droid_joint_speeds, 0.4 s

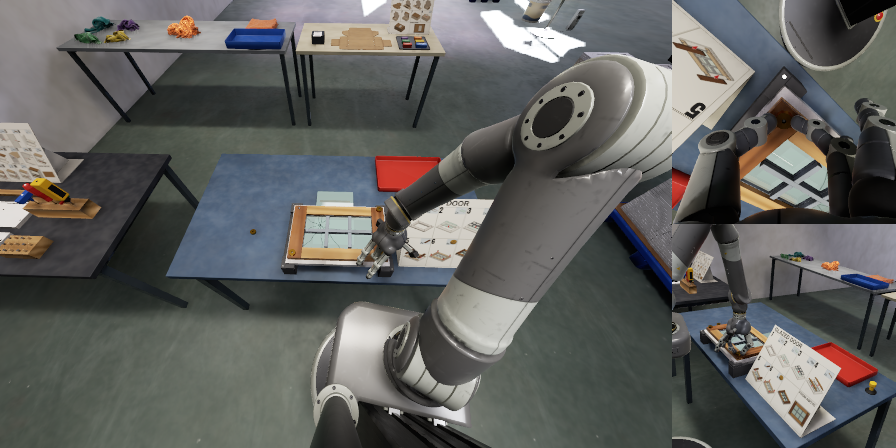R joints 17 25 30 139 -39 26 -104, 399 65 921, 0 0 -100, -75 66 0, 17, tips 0 -21 175, 30 100 174, 0 19 177, -30 95 176. Torso joints 825. Base. Head 11 57. Camera 8 171 1680, 53 10 -84, 19 -98 0

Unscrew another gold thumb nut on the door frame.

[-0.02, -0.01, -0.02, 0.00, 0.01, -0.01, 0.04, 0.85, 0.000, -0.041, 0.013, 0.000, 0.004, -0.001, 0.000, 0.061, 0.022, 0.000, 0.003, 0.000, 0.000, 0.000, 0.000, 0.000, 0.00, 0.00]
